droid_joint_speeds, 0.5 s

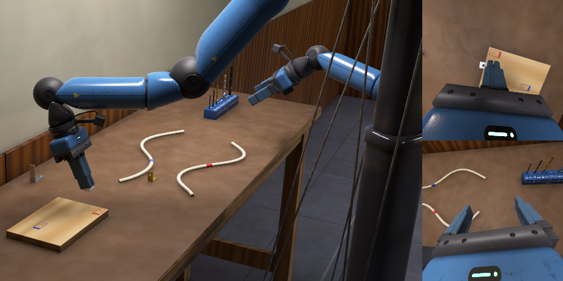R joints -6 -20 119 26 -53 143, 457 -97 150, 66 42 -62, 57 -82 5, 94. L joints 56 30 59 -9 -110 -25, 306 605 84, -33 -22 -92, -53 85 -1, 2. Torso joints 816. Base. Camera -987 1409 768, 69 -63 -35, -66 -75 6

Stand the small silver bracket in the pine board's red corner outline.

[0.00, 0.00, 0.00, 0.00, 0.00, 0.00, 0.00, 0.04, -0.02, 0.00, -0.07, 0.06, -0.22, 1.00, 0.000, 0.000, 0.000, 0.000]
